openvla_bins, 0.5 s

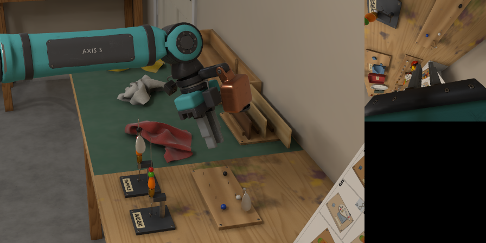R 71 40 1305, 35 91 21, 56 -38 74, 18. Camera 826, 1 -89 -45

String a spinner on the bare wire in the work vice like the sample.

167 166 155 129 188 162 41
